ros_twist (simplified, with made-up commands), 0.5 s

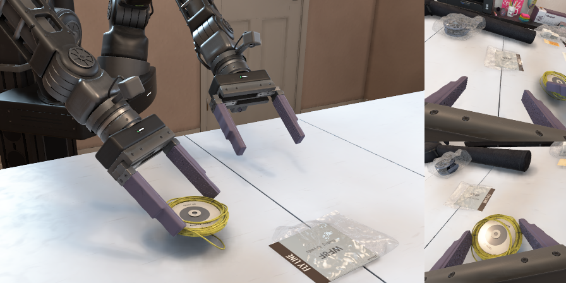R 522 -578 54, 75 -14 -64, -18 -98 0, 94. L 593 -371 85, 57 -61 -56, -73 -68 0, 110. Camera 708 -1130 388, -26 89 -37, 96 28 1

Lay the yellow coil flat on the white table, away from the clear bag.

right_twist: {linear: {x: -0.166, y: 0.109, z: -0.003}, angular: {x: 0.00, y: 0.00, z: 0.00}}
right_gripper: {position: 0.093}
left_twist: {linear: {x: 0.000, y: 0.000, z: 0.000}, angular: {x: 0.00, y: 0.00, z: 0.00}}
left_gripper: {position: 0.110}
